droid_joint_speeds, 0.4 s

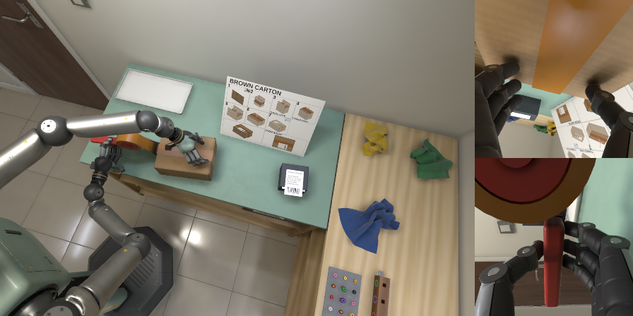R joints 41 -5 -108 78 64 -35 -154, 513 262 104, 86 51 -4, 2 -11 -99, 16, tips 0 -18 144, 23 18 147, 0 15 146, -23 13 146. L joints 89 1 -101 47 -52 12 6, 727 -85 128, 25 -42 -87, 74 67 -11, 78, tips 0 48 145, 23 -48 147, 0 -47 147, -23 -47 147. Torso joints 752. Base. Camera 492 -481 1224, 27 22 -94, 63 -78 0

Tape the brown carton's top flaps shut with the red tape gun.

[-0.03, -0.03, 0.09, 0.07, -0.02, 0.00, 0.29, 0.99, 0.000, 0.000, 0.000, 0.000, 0.000, 0.000, 0.000, 0.000, 0.000, 0.000, 0.000, 0.000, 0.00, 0.01, 0.00, 0.01, 0.00, 0.00, 0.00, 0.37, 0.000, 0.000, 0.000, 0.000, 0.002, -0.001, 0.000, 0.000, 0.000, 0.000, 0.000, 0.000, 0.000, 0.000, 0.000, -0.002]
